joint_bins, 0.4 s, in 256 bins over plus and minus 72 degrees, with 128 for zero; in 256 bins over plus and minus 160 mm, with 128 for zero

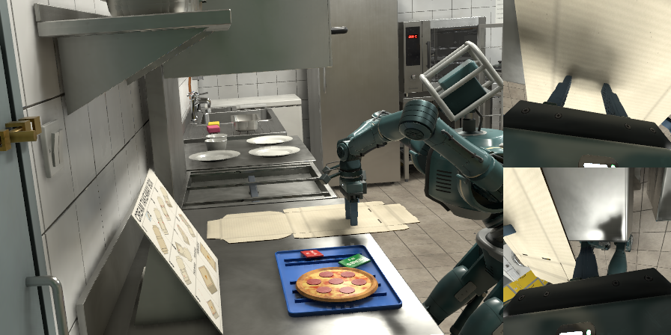R joints 125 69 -122 129 -61 59 49, 344 -175 -7, 0 50 -87, 0 -87 -50, 0. L joints 132 16 -125 104 -53 65 68, 408 49 15, 1 0 -100, 1 -100 0, 56. Torso joints 248. Base. Camera 768 1796 575, -4 -98 -21, -100 5 -7

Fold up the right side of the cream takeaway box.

132 120 135 127 135 130 136 1 128 128 128 128 128 128 128 131 128 128 128 128
